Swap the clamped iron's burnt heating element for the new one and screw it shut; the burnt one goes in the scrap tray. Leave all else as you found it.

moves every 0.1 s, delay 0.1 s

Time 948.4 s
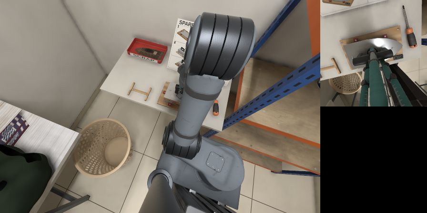C566 R536659344508598519599489513039e521541294

hold
hold
R500500500
R500502500
R500502500
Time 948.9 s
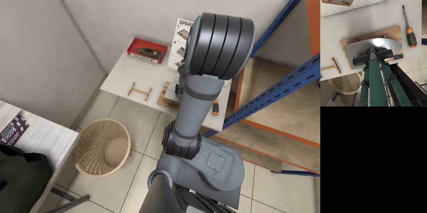C566 R536660344508598519599489513039e521541294

R500501499
R500501499
R500502500500500500514
hold
R500501499
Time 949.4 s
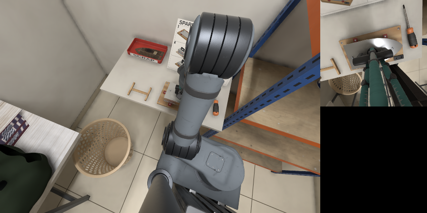C566 R536661344508598519599489513039e522541295

hold
hold
hold
hold
hold
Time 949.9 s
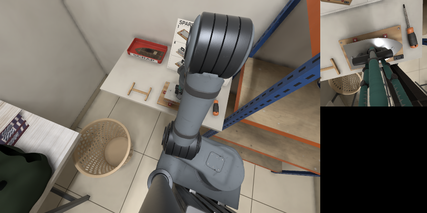C566 R536661344508598519599489513049e522541295

hold
hold
R498485497500500500509
R497470495
R497464493
R498468493
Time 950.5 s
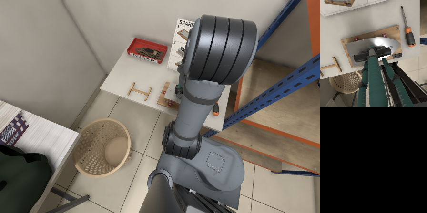C566 R535655342508598520599489513061e520539289

R499480497
hold
R500500500
hold
B499500500
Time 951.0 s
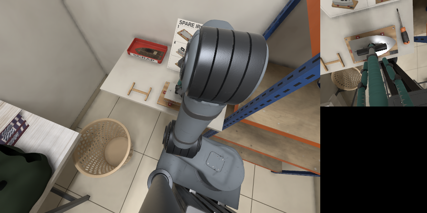C566 R535646341508598519599489513062e518537281

B493500500
B481500500
B468500500
B456499499
B446499499
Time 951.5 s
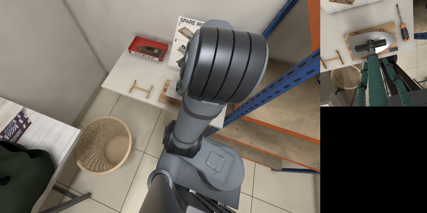C566 R535646340508598519599490513062e518537278

B440500499
B438500500
B439499500
B442499499
B449500499
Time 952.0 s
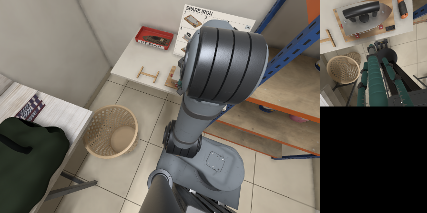C566 R535646341508598519599489513062e519537281

B459500500
B471500500
B484500500
hold
hold
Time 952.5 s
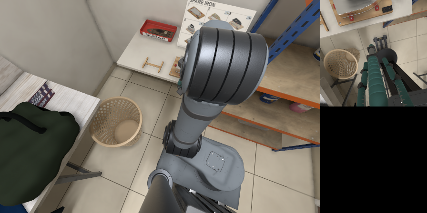C566 R535645341508598520599489513062e519537282

hold
hold
hold
hold
hold
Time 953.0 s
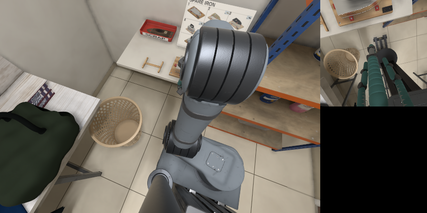C566 R535646341508598519599489513062e519537282

hold
R500496500e500496500
R500488500e500488500
R500480500e500481499
R500475500e500478498
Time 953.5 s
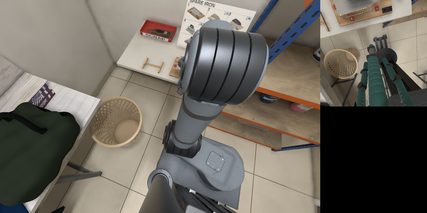C566 R535645341508598519599489513062e518537281

R500474500e500478497
R500477500e500479499
R500480500e500480501
R500485500e500480504
R500492500e501486505
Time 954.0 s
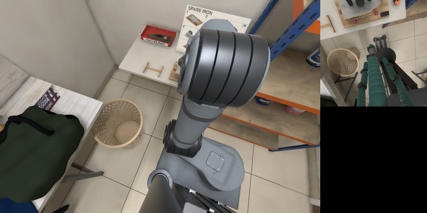C566 R535644341508598519599489513062e518537280

hold
hold
R500500500
hold
R501500500500500500490
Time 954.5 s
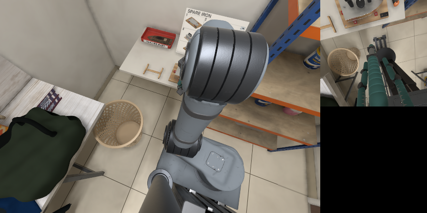C566 R535646341508598519599489513062e519537281

R510501505503498501500
R523503510508496503500
R530503513510496505500e513501505
R531502513510497506500
R529502512510496506500
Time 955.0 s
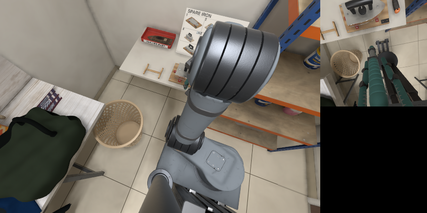C566 R544647345502595530598493517052e524537284

R532503515511496509500e529506517
R539504519512498514500e545512522
R545503521514501519500e563519525
R550503521513507524500
R551504522511513528500
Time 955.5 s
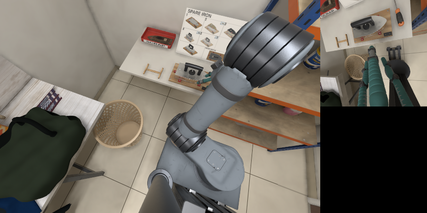C566 R563649352481586547598511519052e544542293

R548506521508519530500
R543509519506523529500
R536514516505527527500
R531519514504529526500
R526523511505530524500
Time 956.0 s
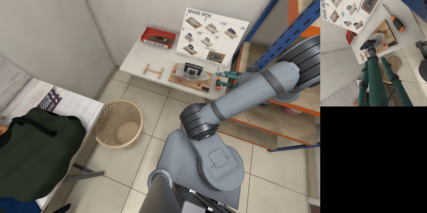C566 R587653362464561570581558490052e582559300

R522527509505530523500
R516530507506531523500
R512533506508531522500
R508535505509531521500
R505537503510530520500
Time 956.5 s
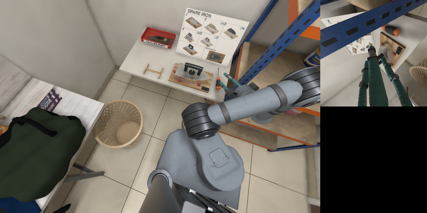C566 R601670367492537593529590467052e599587297

R503540501510527517500
R502541501509522513500
R500537501505513508500
R498530501
R498516501
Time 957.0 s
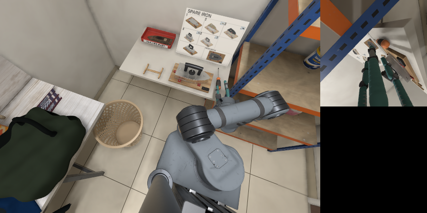C566 R604688367521524595496597477052e598613300

hold
hold
hold
hold
R500500501
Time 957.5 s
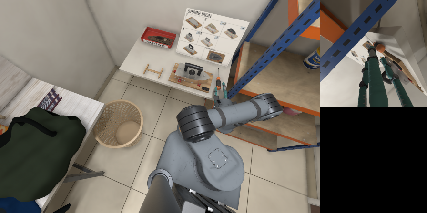C566 R603692368521524595495597476052e598617300

hold
R500500501
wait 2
R500501501
R501505507
R502510514
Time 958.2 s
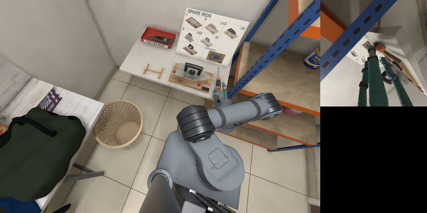C566 R603693368521524595495597476052e598617301

R503514520
R504515523
R503513522
R503509519
R503505515
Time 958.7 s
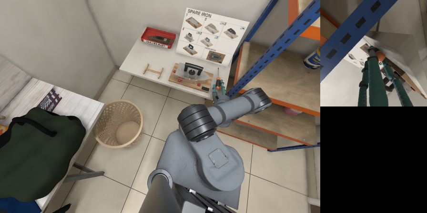C566 R605699378520524595495597477052e595623310

R502502511500500500492
R501503507
R500504505499499500472
R500503504
R500501504
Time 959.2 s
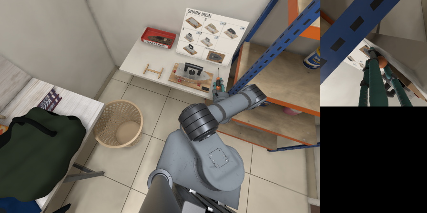C566 R606701384520524595495597476039e594624316

hold
hold
hold
hold
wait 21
R496485500498498496500
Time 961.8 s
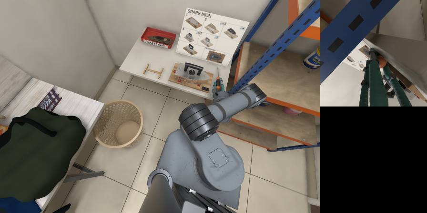C566 R606701385520524595495597476038e594624316

R493468500495495490500
R496449501489488478500
R499437503484480467500
R499434505482474461500
R495437507483471460500
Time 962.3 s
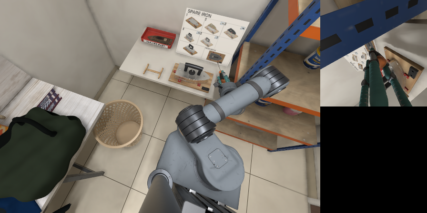C566 R604675386509540591546580460038e589587314

R488443509485470460500
R482449510486469461500
R476457512487467462500
R472464513487466463500
R467470515488465465500
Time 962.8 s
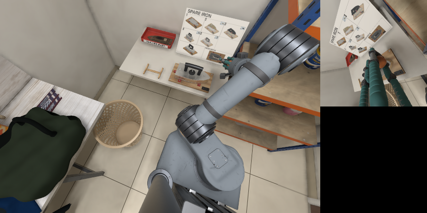C566 R595651390496562578597522487038e572560312

R464473516489463466500
R460476516489461468500
R457478516489460470500
R454480516490459472500
R451481516489457473500
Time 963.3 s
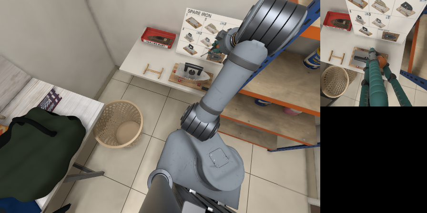C566 R571636400491583555571467562038e551546316

R448483515489456475500
R446486515488455478500
R444489514488453482500
R444492513488453485500
R452504508490455490500
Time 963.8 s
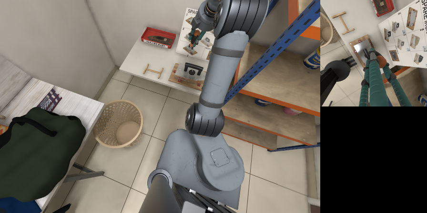C566 R545629408492596528494471596038e543549327

R463518504491461494500
R483528500494473498500
R501531498497485500500e500513511
R509526496499494501500
R508519496
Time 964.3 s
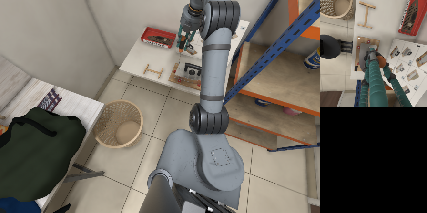C566 R534642408490599511445485582038e540562342

R505510498
hold
hold
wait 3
R500499499
hold
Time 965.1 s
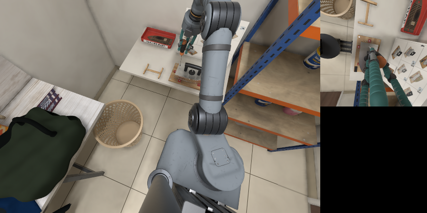C566 R535645408490599511445485582038e540562342

hold
hold
hold
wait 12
R504509500
R506517500
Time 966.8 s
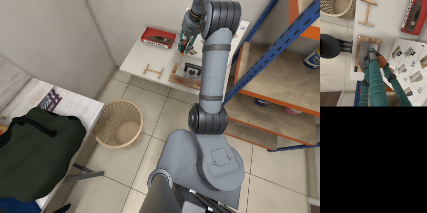C566 R535645408490599511445485582038e541562342

R503517500
R499512500
R498508500
R499507500500504500500
R499507500500523499500
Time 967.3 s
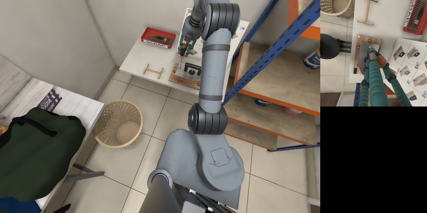C566 R536651408490599511445485582038e541563343

R499507500500544499500
R498507500499554499500
R498507500499557500500
R498507500499557500500
R498507500499557501500
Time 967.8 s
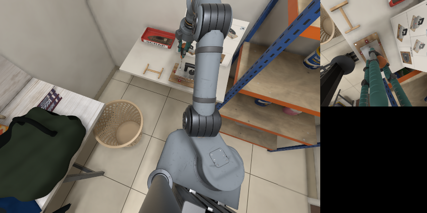C566 R536652408503599516526484595038e532563341

R498507501498557501500e487521510
R498507502497557502500e492527516
R499507502498557504500e499527518
R500507502499557504500
R500507502500557505500
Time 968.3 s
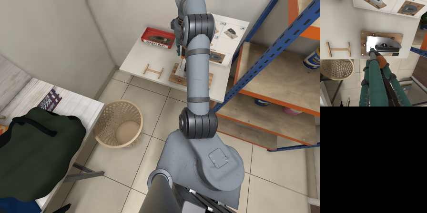C566 R535652409512599506593487534038e528573346

R499507502500557505500
R499507502501557505500
R499507502502557505500
R499507502503557504500e504514502
R499507502503557503500e500514497
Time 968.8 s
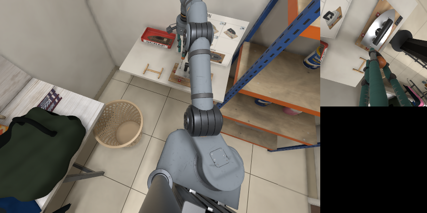C566 R536652409506600497576493435038e532583353

R499507502504557502500e496512494
R500508501504557502500e495513491
R500508501503557501500
R499508501501557500500
R498508501500557499500
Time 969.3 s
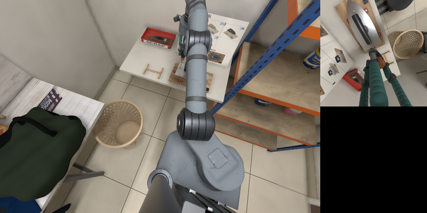C566 R537652409500600500481500402038e532589352

R498508501500557499500
R498508501500557500500e498508499
R499508501500553500500e499503499
R500508501500534500500
hold
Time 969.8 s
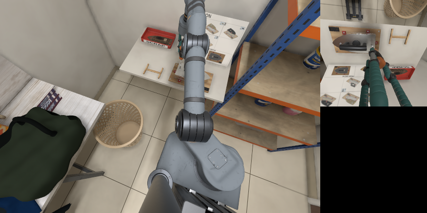C566 R536651408500600500406500466038e531591351

hold
R500508502499501499500
hold
hold
R501508501500500500500
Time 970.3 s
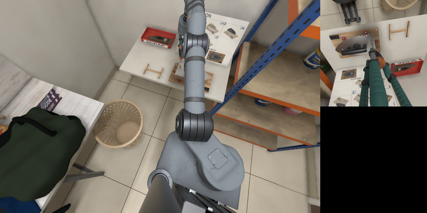C566 R536651408500600500403500477038e531591351

hold
hold
R501503502
R501496501500499499500
R501493501500482500500
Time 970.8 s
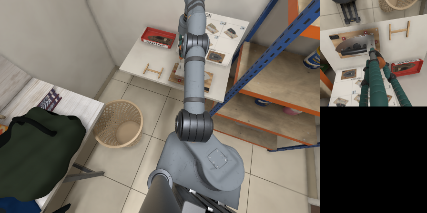C566 R536651408500600500403500477038e531591351

R501493500500458500500
R500496499500444500500
R500497501500441501500
R500497501500441501500
R501497501500440501500e503489498
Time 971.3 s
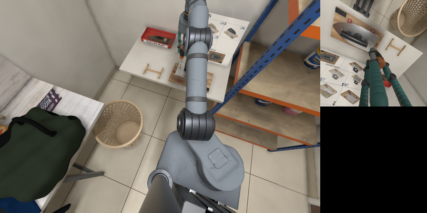C566 R536649408501600500444500417038e532584350

R501497501500440500500
R500498501500440500500
R499498501500440501500
R500497502500440501500
R500497502500441501500
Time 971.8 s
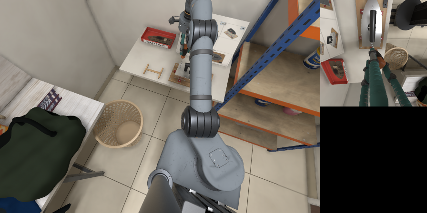C566 R536648408501600500550500414038e534578350

R499498502500441500500
R499498501499440500500
R499497501499440500500
R499497501500440501500
R498498501500440501500
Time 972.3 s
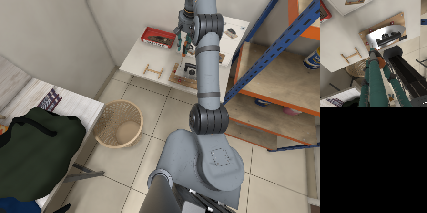C566 R536647409501600500600499508038e537575351

R498498501500440501500
R498498501499440500500
R498498500499441500500
R498498500500441500500
R498497500500440501500
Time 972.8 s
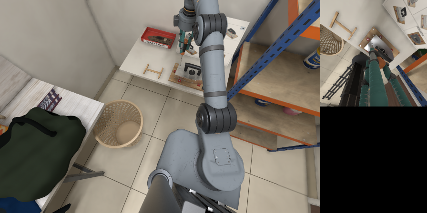C566 R534645410501600500526500597038e540575351

R499497499500441501500
R499498500500458500500
R499499500500482500500
R499500500500496500500
hold
